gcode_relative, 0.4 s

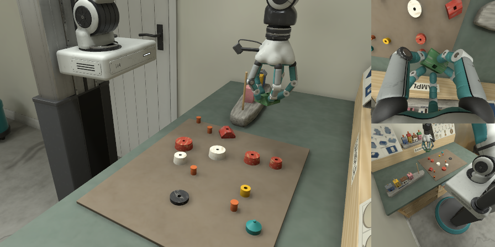R 655 -29 1020, 0 1 -100, 77 63 1, 46, tips 0 -33 146, 25 -8 144, 20 28 146, -15 21 144, -23 -8 144. Base. Camera 741 -794 1292, -36 82 -44, 91 41 1

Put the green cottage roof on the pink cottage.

G91 G1 X-29.7 Y90.2 Z25.9 A0.2 B0.2 C8.1 S30.7
